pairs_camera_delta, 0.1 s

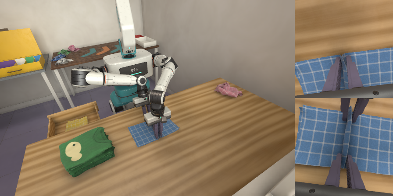R 11 142 883, 20 94 29, -91 29 -30, 14. L 61 205 797, 7 81 58, -91 29 -30, 14. Base. Camera 1450, -6 -81 -59

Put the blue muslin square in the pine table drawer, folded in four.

R: position x=-2 y=+1 z=+0 grip=-7 | L: position x=-3 y=+2 z=+1 rotation rx=+0.4 ry=-0.2 rz=+0.2 grip=-7 | base forward=+0 left=+0 turn_left=+0.0
